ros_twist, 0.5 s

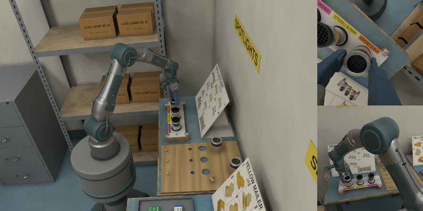R 455 356 92, -1 0 -100, -32 95 0, 60. Base. Camera 389 -1159 1183, -2 80 -60, 99 -5 -10

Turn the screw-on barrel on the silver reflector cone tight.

twist: {linear: {x: 0.054, y: -0.016, z: -0.001}, angular: {x: -0.01, y: -0.02, z: -2.06}}
gripper: {position: 0.054}
cmd_vel: {linear: {x: 0.000, y: 0.000}, angular: {z: 0.000}}
